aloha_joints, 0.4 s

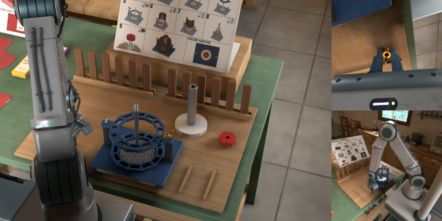R joints -31 34 -3 137 10 9 -60, 358 160 27, 0 0 -100, -98 20 0, 16. Torso joints 545. Base. Camera -614 -482 1186, 71 25 -66, 33 -94 1
[-0.538, 0.591, -0.051, 2.386, 0.171, 0.165, -1.047, 0.15, 0.545, 0.000, 0.000, 0.000]

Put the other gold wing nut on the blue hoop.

[-0.630, 0.416, -0.191, 2.391, 0.225, 0.346, -0.845, 0.08, 0.545, 0.000, 0.000, 0.000]
